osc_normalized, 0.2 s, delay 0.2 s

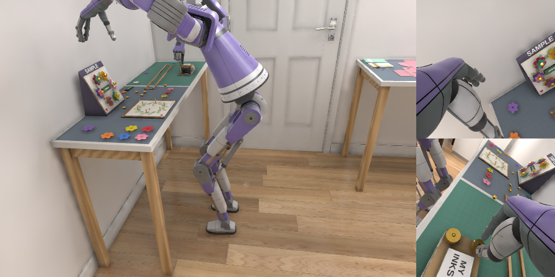R 318 -485 881, 1 0 -100, 13 99 1, 3, tips 15 33 125, 16 60 126, 7 43 74, -10 40 66. L 399 325 1180, 0 0 -100, -100 0 0, 96, tips 15 12 123, 21 -106 124, 4 -106 125, -13 -107 122. Base. Camera -210 1368 1346, 17 -86 -48, -98 -17 -5

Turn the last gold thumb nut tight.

[-0.006, -0.001, 0.003, 0.006, 0.004, 0.633, 0.93, 0.000, 0.000, 0.000, 0.000, 0.000, 0.000, 0.000, 0.000, 0.000, 0.000, 0.000, 0.000, 0.000, 0.000, 0.000, 0.000, 0.000, 0.000, -1.00, 0.000, 0.000, 0.000, 0.000, 0.000, 0.000, 0.000, 0.000, 0.000, 0.000, 0.000, 0.000, 0.000, 0.000, 0.000]
